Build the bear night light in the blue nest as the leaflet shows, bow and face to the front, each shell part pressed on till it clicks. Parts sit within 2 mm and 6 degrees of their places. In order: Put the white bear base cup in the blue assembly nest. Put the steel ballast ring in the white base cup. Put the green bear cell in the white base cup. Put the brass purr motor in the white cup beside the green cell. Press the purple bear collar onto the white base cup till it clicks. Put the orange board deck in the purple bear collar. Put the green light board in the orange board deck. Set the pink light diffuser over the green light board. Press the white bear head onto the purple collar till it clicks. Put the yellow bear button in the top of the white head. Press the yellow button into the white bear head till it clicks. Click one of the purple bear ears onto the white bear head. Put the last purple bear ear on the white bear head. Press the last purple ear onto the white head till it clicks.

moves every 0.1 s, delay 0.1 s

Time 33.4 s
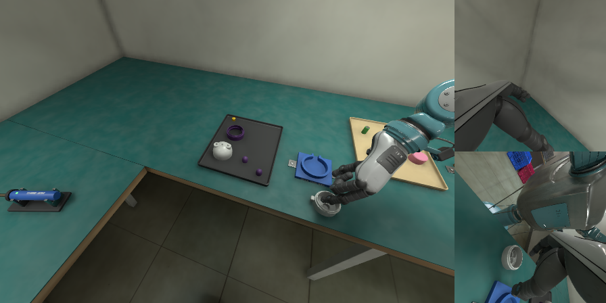C548 R562585302462589525443499418045t515506625i515588625m506544574e631543255 L476491332552556564576504435096t515512623i521394624m504394625e403491277

R500502494500487500500
R500507494500492500500
R500512494
R500510496
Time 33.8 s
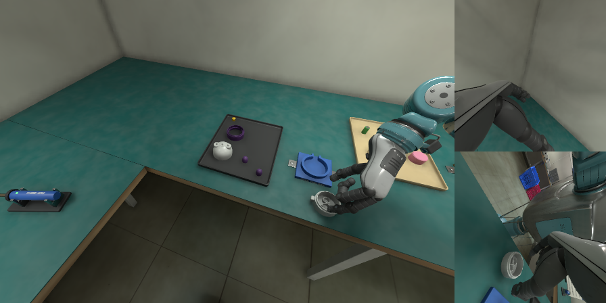C548 R562587299458589517460498409045t515506625i515588625m506544574e629545258 L476491332552556564576504435096t515512623i521394624m504394625e403491277

hold
hold
R500500500
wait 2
R500505499
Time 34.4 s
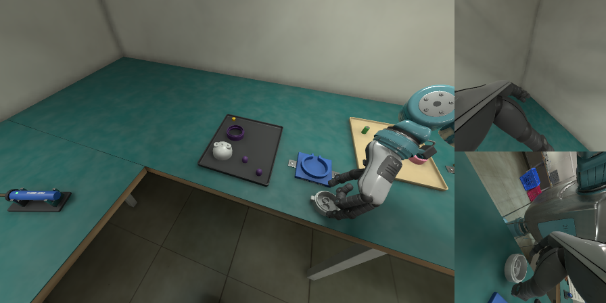C548 R562589298459590517460498408045t515506625i515588625m506544574e629546257 L476491332552556564576504435096t515512623i521394624m504394625e403491277

R499510499
R499512499e500501500
R500510500
hold
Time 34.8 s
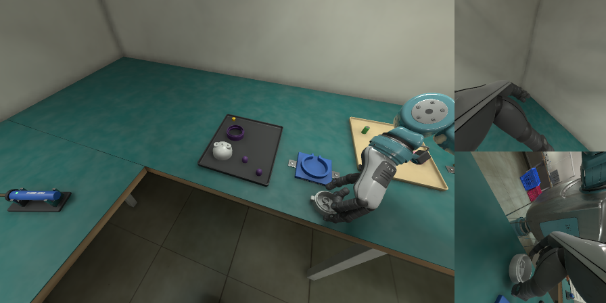C548 R562593297459590516460498408045t515506625i515588625m506544574e629546257 L476491332552556564576504435096t515512623i521394624m504394625e403491277

R500502500
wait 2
Rt500501500i500497500
Rt500503500i500495500
Ri500495500
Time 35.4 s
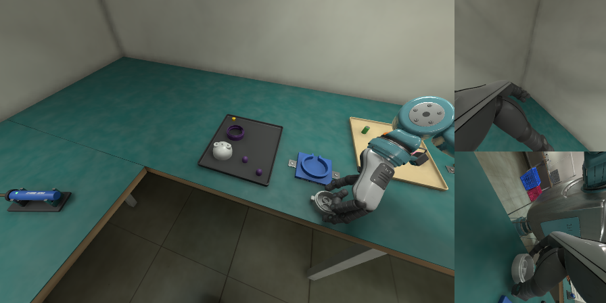C548 R562594297459590517460498408044t515506625i515587625m506544574e629546257 L476491332552556564576504435096t515512623i521394624m504394625e403491277

Ri500495500
Rt500503500i500495500
Ri500495500
Ri500495500
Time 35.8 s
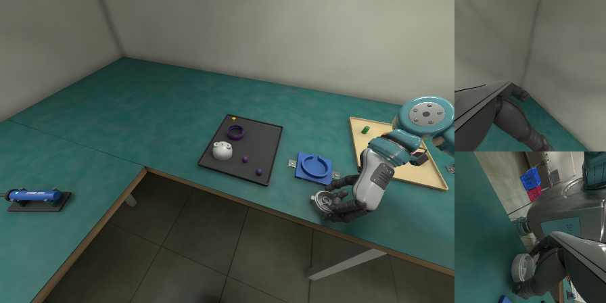C548 R562594297459590517460498408038t515509625i515581625m506544574e629546257 L476491332552556564576504435096t515512623i521394624m504394625e403491277

Rt500503500i500495500
Ri500496500m500500499
Rt500509499i500492499m500500497
R500498501t501513499i501488498
R500489502m500500497
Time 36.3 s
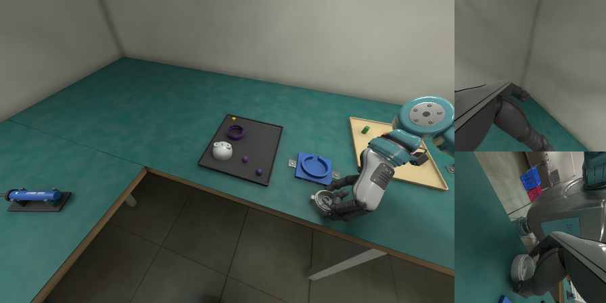C548 R562594297459590517460498408035t515511625i515577625m506544573e629546257 L476491332552556564576504435096t515512623i521394624m504394625e403491277

R500480503t501515499i502486498m500500497
R500478507500503500500m500500497
R500481511500506500500t501515498i501486498m500500497
R500487510500511500500m500500497
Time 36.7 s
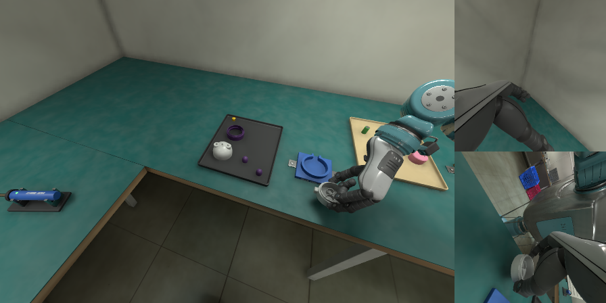C548 R562586300459590518457498410034t515511625i516577625m506544569e629544258 L476491332552556564576504435096t515512623i521394624m504394625e403491277

R500494506500516500500
R500497504500518500500m500500497
R500498505500519500500
R499498506500519501500m500500497e506495488
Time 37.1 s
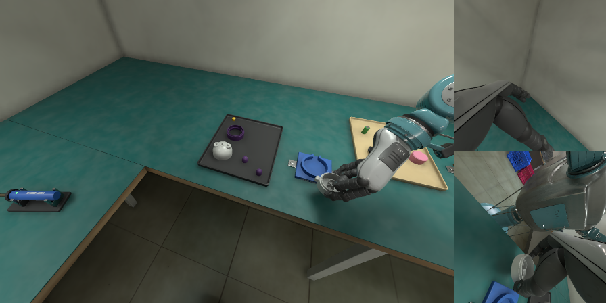C548 R562584303465590527438499422034t515512624i515577625m506544566e631543255 L476491332552556564576504435096t515512623i521394624m504394625e403491277

R499498507500519501500e507494486
R500498508500519500500
R500499509500519500500t500514499m500501499
R499500510500519500500
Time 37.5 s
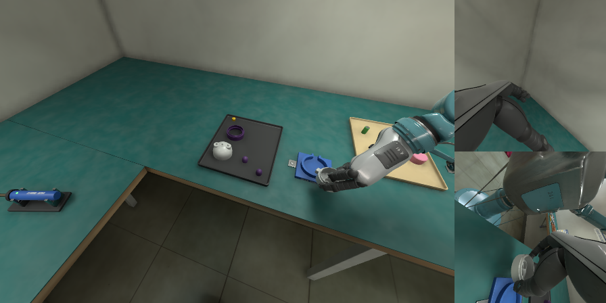C548 R562583307473590535418498443034t515512624i515577625m506544563e633541250 L476491332552556564576504435096t515512623i521394624m504394625e403491277

R499500510500519500500
R499499510500519500500
R500499510501518500500
R500500511501518501500
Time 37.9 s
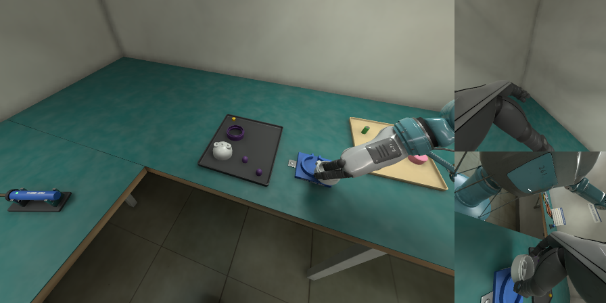C548 R562583311484590541405498468034t515511624i515577625m506545563e634541247 L476491332552556564576504435096t515512623i521394624m504394625e403491277

R499500511500519501500
R499500511500519500500
R499499510500519500500
R499499510500519500500
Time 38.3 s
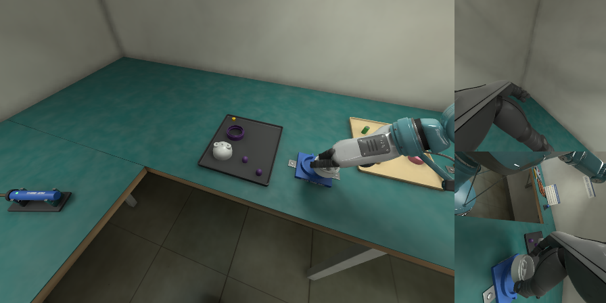C548 R563583316496590544400498495034t515511624i515577625m506545563e635540245 L476491332552556564576504435096t515512623i521394624m504394625e403491277

R499500510500519500500
R498501508500519500500e498495505
R498501507500518500500
R499501507500515500500
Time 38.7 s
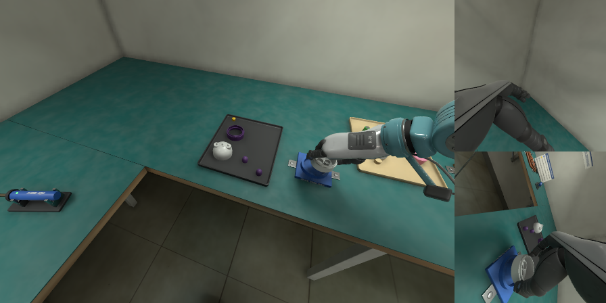C548 R563583320509590544403498523034t515511624i515577625m506545563e634539247 L476492332552556564576504435096t515512623i521394624m504394625e403491277

R500504507500512500500
R500510506
R500514505
R500511503
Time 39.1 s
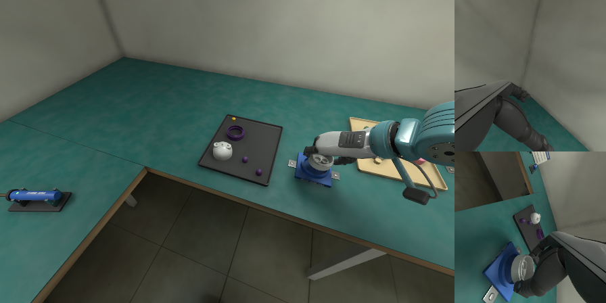C548 R563586323515590542407499536034t515511624i515577625m506545563e633540250 L476492333552556564576504435096t515512623i521394624m504394625e403491277

hold
hold
hold
hold
R499501499500502500500
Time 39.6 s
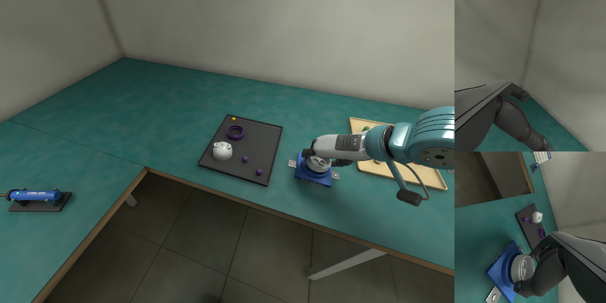C548 R563588323515589542407498536034t515511624i515577625m506545563e633541250 L476492333552556564576504435096t515512623i521394624m504394625e403491277

R498503499500503500500
R498508499
R500511499
R500508500
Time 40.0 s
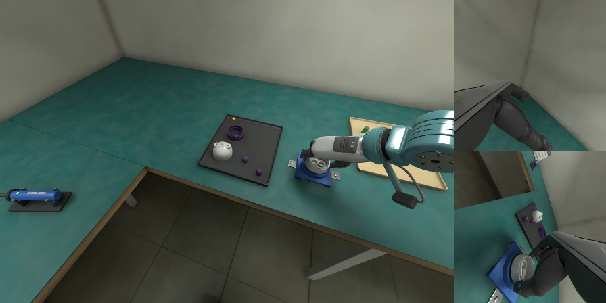C548 R562590323516589542408498538034t515511624i515577625m506545563e633542250 L476492333552556564576504435096t515512623i521394624m504394625e403491277

hold
Rt503514499
hold
hold
R501498499
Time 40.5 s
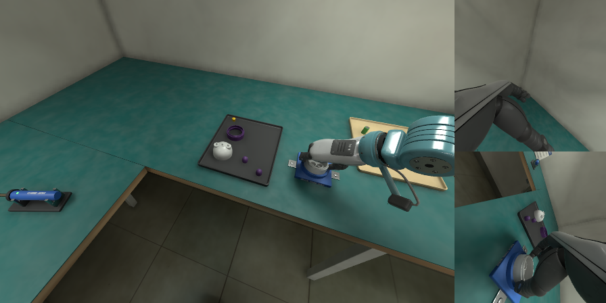C548 R562591323516589542408498538034t513512624i515577625m506545563e633543251 L476492333552556564576504435096t515512623i521394624m504394625e403491277

R501494499
R500492500
R500492500
R500495500
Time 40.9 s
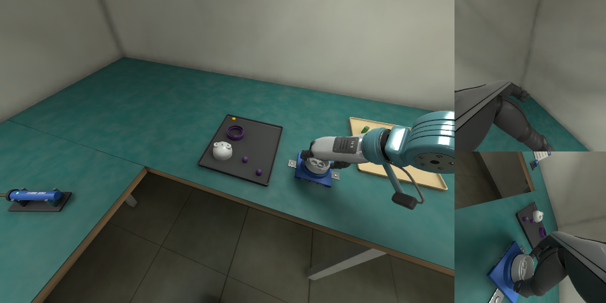C548 R562589323516590542408498538034t515512625i515577625m506545563e633542250 L476492333552556564576504435096t515512623i521394624m504394625e403491277

hold
hold
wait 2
R500501502
R500503503501501500500
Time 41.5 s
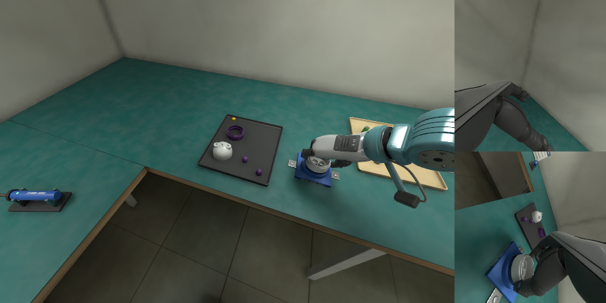C548 R562588323516589542408498538034t515512625i515577625m506545563e633542250 L476492333552556564576504435096t515512623i521394624m504394625e403491277

R500508502
R500511500
R500508499
hold
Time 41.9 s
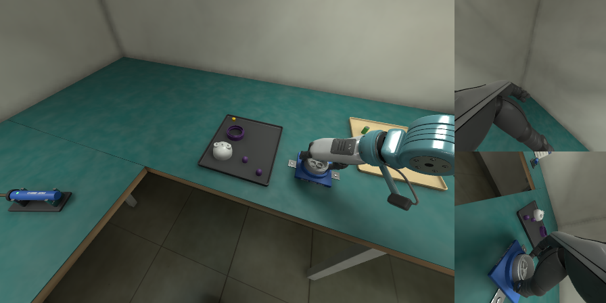C548 R562591324516589542408498539034t515511625i515577625m506545563e633543251 L476492333552556564576504435096t515512623i521394624m504394625e403491277

hold
hold
hold
R500497501
R500494501
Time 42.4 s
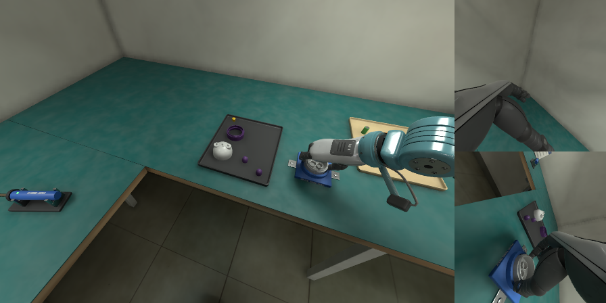C548 R562591324516589542408498539034t515511625i515577625m506545563e633543251 L476492333552556564576504435096t515512623i521394624m504394625e403491277

R500491501
R500492500
hold
R500499500
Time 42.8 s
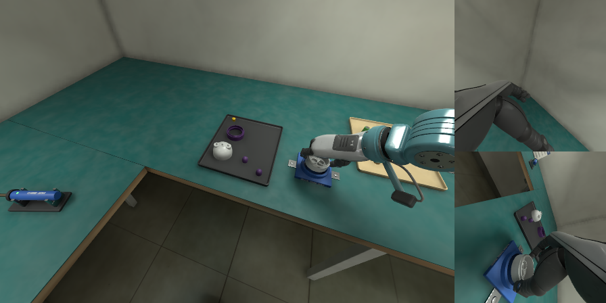C548 R562588324516589542408498539034t515511625i515577625m506545563e633542251 L476492333552556564576504435096t515512623i521394624m504394625e403491277

hold
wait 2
R500503499500499500500
R500507499500498500500
R501509499
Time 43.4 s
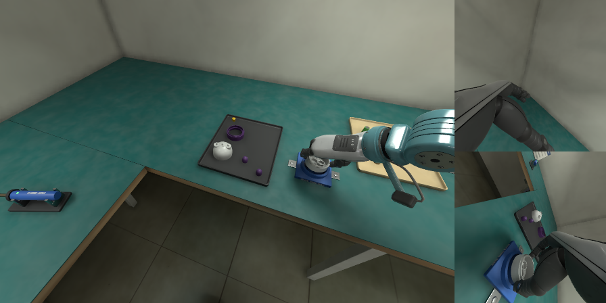C548 R562589324516589543408498538034t515511625i515577625m506545563e633542251 L476492333552556564576504435096t515512623i521394624m504394625e403491277

R501508500
R500505500t500514499
hold
hold
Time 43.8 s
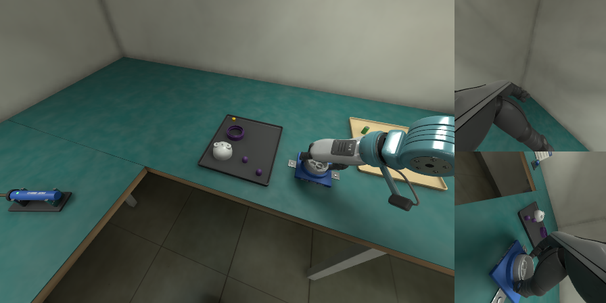C548 R562591324515589543407498537034t515511625i515576625m506545563e633543250 L476492333552556564576504435096t515512623i521394624m504394625e403491277

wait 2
R500501500t500507499i501493499
R500500500t501500500i500500501
Rt500499500i500501500
Rt500499500i500502500
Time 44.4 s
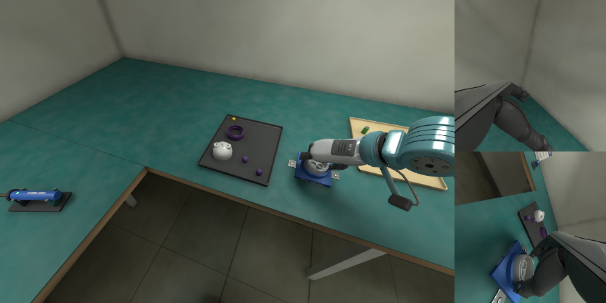C548 R562591324515589543407498537036t515510624i515577625m506545563e633543250 L476492333552556564576504435096t515512623i521394624m504394625e403491277

Rt500498500i500502499
R500498500t500497500i500503500
R502490500t500494500i500508500m500499504
R504483501t500496500m500498507
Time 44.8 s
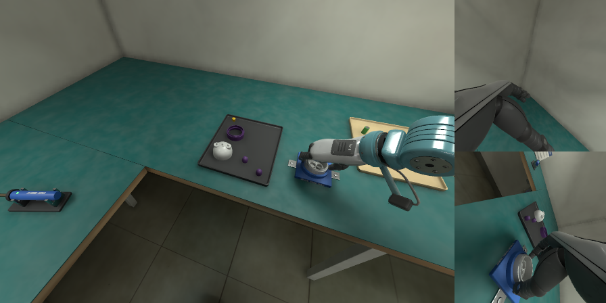C548 R562591323515589543407498537039t515508624i514580625m506545563e633543250 L476492333552556564576504435096t515512623i521394624m504394625e403491277

R511483503499499500500t500499500m500499509
R520487506498497501500t500502500i500501500
R532492509497495501500i501500500m500501505
R541497510496494501500t500502500
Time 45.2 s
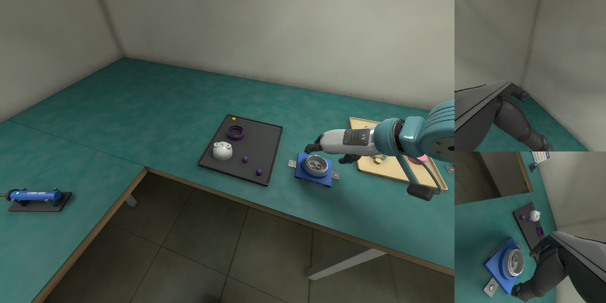C548 R567585325514590542407498536044t515505625i514587625m506543571e634540248 L476492333552556564576504435096t515512623i521394624m504394625e403491277

R547499512496494502500
R550499513495494502500e502497495
R552499513495493501500e500497501
R550499514495493501500
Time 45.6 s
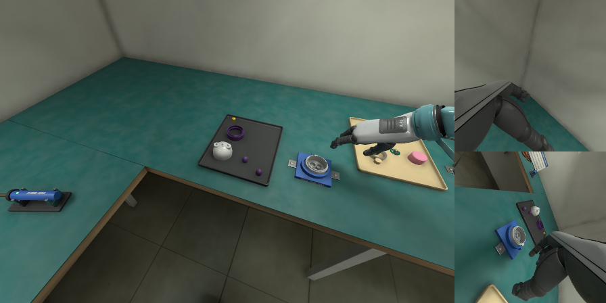C548 R586584329508593537404498527043t515507625i515586625m506544574e636539244 L476492332552556564576504435096t515512623i521394624m504394625e403491277

R546500513495493500500
R542502511496494500500
R533508509497496500500
R523515506498497500500
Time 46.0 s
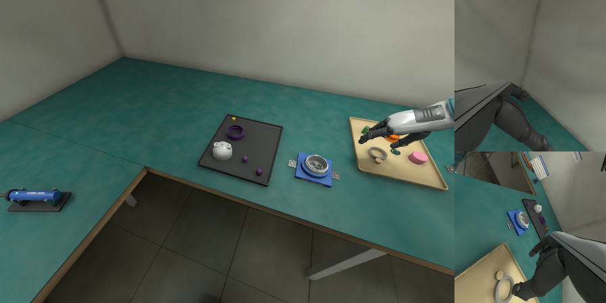C548 R606583334503595531402498518043t515507625i515586625m506544574e634540249 L476491332552556564576504435096t515512623i521394624m504394625e403491277

R513518504
R506517502
R501511501
hold
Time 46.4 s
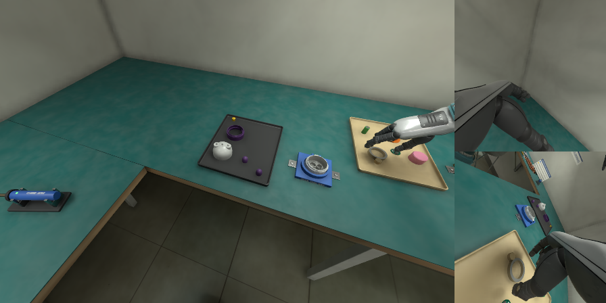C548 R612590336502596529401497515043t515507625i515586625m506544574e632542252 L476491332552556564576504435096t515512623i521394624m504394625e403491277

hold
hold
hold
R501504499
R501508499
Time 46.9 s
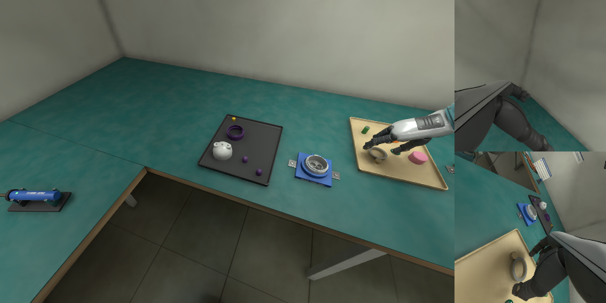C548 R612591336502596529401498515043t515507625i515586625m506544574e632543252 L476491332552556564576504435096t515512623i521394624m504394625e403491277

R501510500
R500508500
R500504500
hold
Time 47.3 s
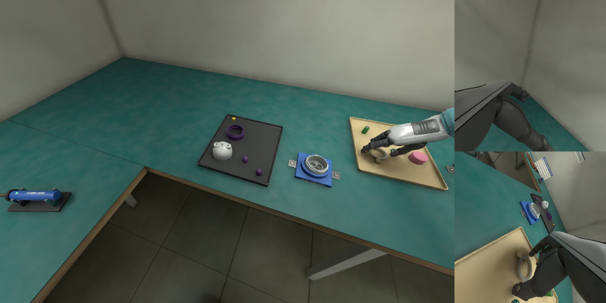C548 R613595336502596529401498515043t515507624i515586625m506544574e632544252 L476491332552556564576504435096t515512623i521394624m504394625e403491277

hold
Rt501502500i500497500
Rt501504500i500495500
hold
Ri500495500
R499500500t501504500i500495500
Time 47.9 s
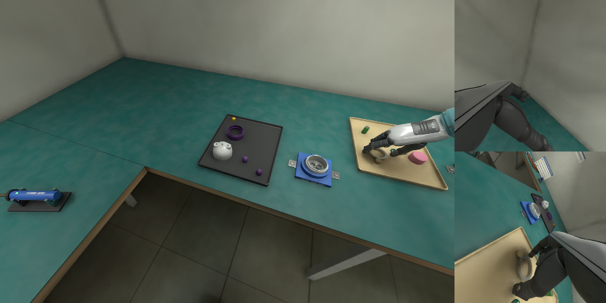C548 R613595336503596529401498515040t515508624i515582625m506544574e632544252 L476491332552556564576504435096t515512623i521394624m504394625e403491277

Ri500495500
Rt501504500i500495500
Rt500505500i499495500
Ri500495500
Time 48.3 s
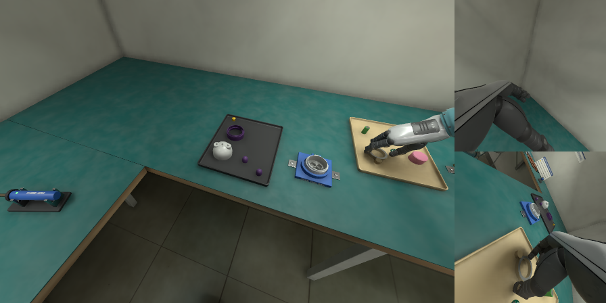C548 R613595336503596529401498515035t515510624i515577625m506544574e632544252 L476491332552556564576504435096t515512623i521394624m504394625e403491277

Rt500505500i500495500
Rt500505500i500494500
Ri500498500
Rt500502500i500497500
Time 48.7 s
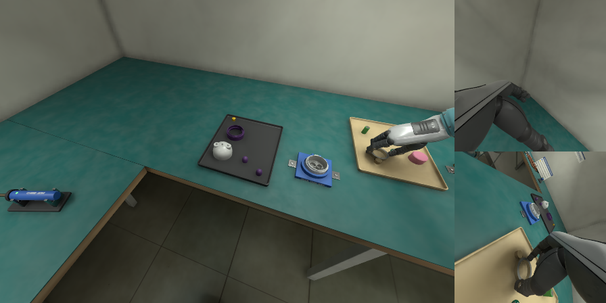C548 R612595336502596529401498515029t515514624i515572626m506544574e632544252 L476491332552556564576504435096t515512623i521394624m504394625e403491277

Rt501506499i501494498m500500498
R500499501t501507499i501493498m500500497
R498491500t501508499i501492498m500500497
R495482499m500500497e502490498
R484479496500499500500m500500497
R472482493500497500500m500500497
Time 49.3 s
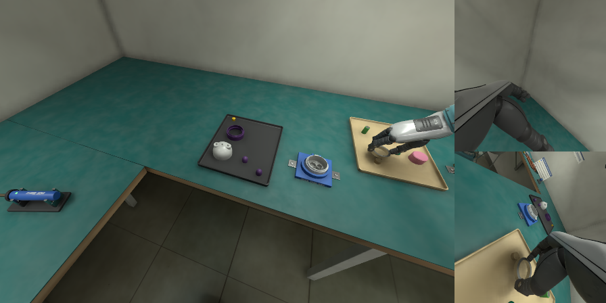C548 R612591336502596529401498515028t515514624i515571625m506544571e632542251 L476491332552556564576504435096t515512623i521394624m504394625e403491277

R460487489500496500500m500500497
R451491487500496500500
R447492487500495500500m500500497
R447492487500495500500
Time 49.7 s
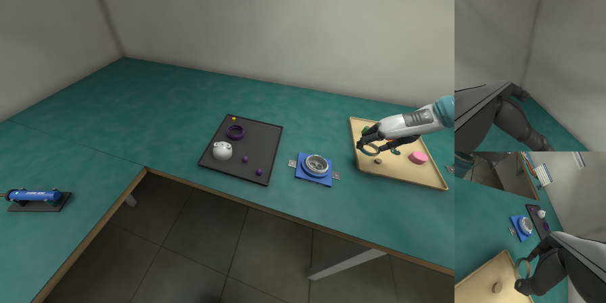C548 R596585332502596529401498510028t515514624i515571625m506544567e633540250 L476491332552556564576504435096t515512623i521394624m504394625e403491277

R447493486500495501500e497495507
R449494486500495501500
R456497489500496501500
R466502492499497500500
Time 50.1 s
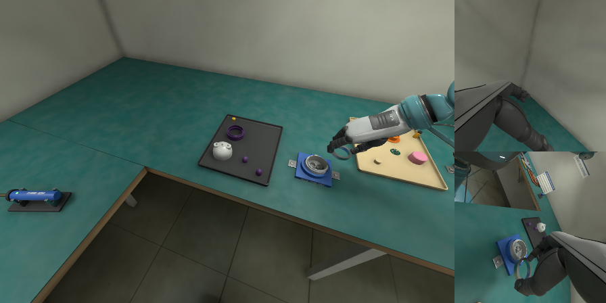C548 R573582326499595530400499503028t515514624i515571625m506544565e632539253 L476492332552556564576504435096t515512623i521394624m504394625e403491277

R480509495499498500500
R491514497
R497510499
R499504500
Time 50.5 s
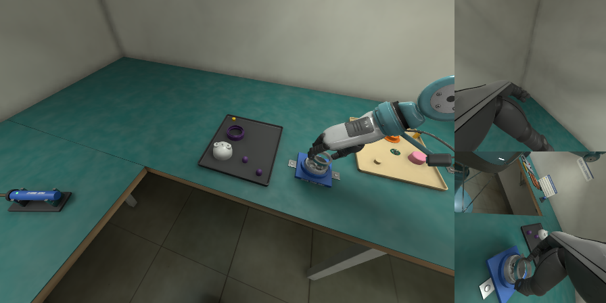C548 R563585323499596529400498500028t515514624i515571625m506544565e630540256 L476492332552556564576504435096t515512623i521394624m504394625e403491277

hold
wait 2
R499501500
R497501499501500500500
R497501499
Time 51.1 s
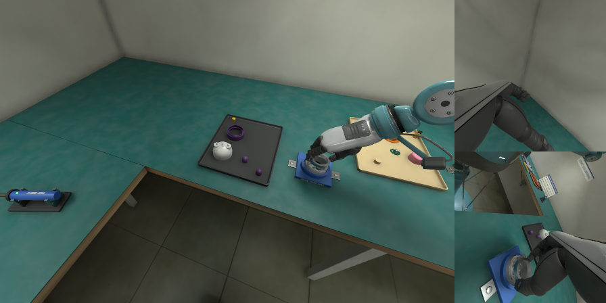C548 R563587323498596529400498500028t515514624i515571625m506544565e630541256 L476492332552556564576504435096t515512623i521394624m504394625e403491277

hold
hold
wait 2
R500504500
R500508500
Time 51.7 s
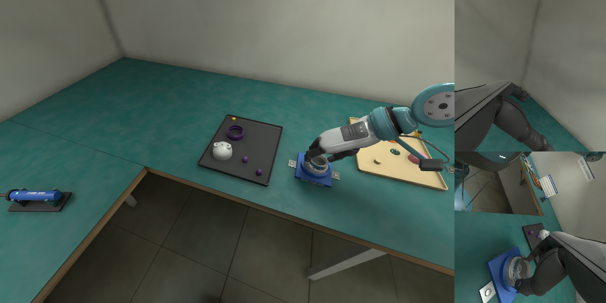C548 R562587323498595530400498500028t515514624i515571625m506544565e630541256 L476492332552556564576504435096t515512623i521394624m504394625e403491277

R500507500
hold
hold
hold
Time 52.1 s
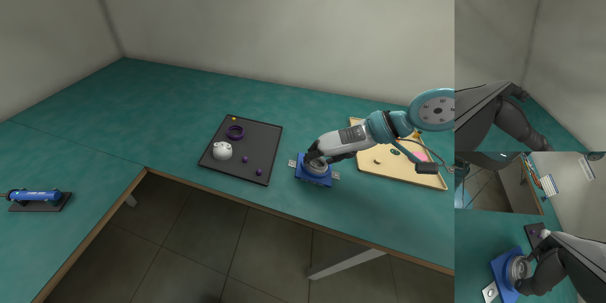C548 R562589323498595530400498500028t515514624i515571625m506544565e630542256 L476492332552556564576504435096t515512623i521394624m504394625e403491277

hold
Rt500504500i500496500
R500500500t500499500i501500500
Ri500501500
Rt500498500i500502500
Rt500498500i500503500
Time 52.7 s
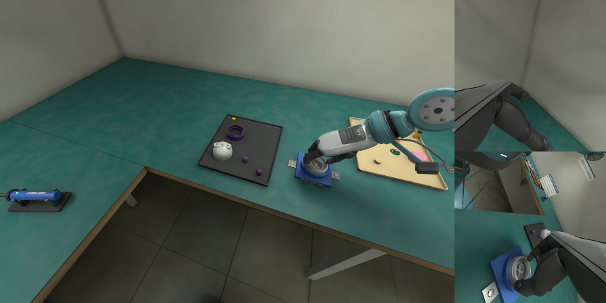C548 R562589323498595530400498500030t515513624i515572625m506544565e630542256 L476492332552556564576504435096t515512623i521394624m504394625e403491277

R500499500t500497500i500503500
R500495500t500495500i500508500m500500503
R500492500t501497500m500500506
R500494500t501500500i500506500m500500506
